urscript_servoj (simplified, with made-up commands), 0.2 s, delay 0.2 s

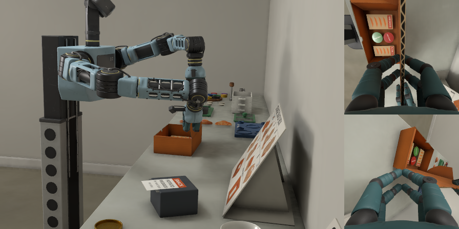R joints 80 40 -81 56 126 -92 -96, 543 -194 146, -25 65 -72, -26 67 70, 0, tips 18 -5 131, 19 8 130, -19 7 130, -19 -6 130. L joints 109 3 -101 63 108 -88 -121, 532 -24 233, 7 0 -100, 100 0 7, 0, tips 19 4 130, 19 -8 131, -19 -8 130, -19 4 130. Torso joints 669. Base. Camera 865 -1739 502, -24 95 -19, 97 25 2
right: servoj([1.3965, 0.6977, -1.4171, 0.9798, 2.2004, -1.6039, -1.6687])
right: rq_move(255)
right: set_thumb([0.018, -0.005, 0.131])
right: set_index([0.019, 0.008, 0.130])
right: set_middle([-0.019, 0.007, 0.130])
right: set_ring([-0.019, -0.006, 0.130])
left: servoj([1.9056, 0.0528, -1.7592, 1.1050, 1.8821, -1.5367, -2.1171])
left: rq_move(255)
left: set_thumb([0.019, 0.004, 0.130])
left: set_index([0.019, -0.008, 0.131])
left: set_middle([-0.019, -0.008, 0.130])
left: set_ring([-0.019, 0.004, 0.130])
set_torso([0.669])
set_base([0.000, 0.000, 0.0000])

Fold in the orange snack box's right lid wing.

right: servoj([1.3692, 0.7329, -1.4001, 1.1388, 2.1982, -1.5129, -1.5601])
right: rq_move(254)
right: set_thumb([0.018, -0.004, 0.130])
right: set_index([0.019, 0.004, 0.129])
right: set_middle([-0.019, 0.003, 0.129])
right: set_ring([-0.019, -0.003, 0.129])
left: servoj([1.8864, 0.0541, -1.7652, 1.1085, 1.8702, -1.5196, -2.1174])
left: set_thumb([0.019, -0.023, 0.111])
left: set_index([0.019, 0.033, 0.098])
left: set_middle([-0.019, 0.029, 0.101])
left: set_ring([-0.019, -0.032, 0.099])
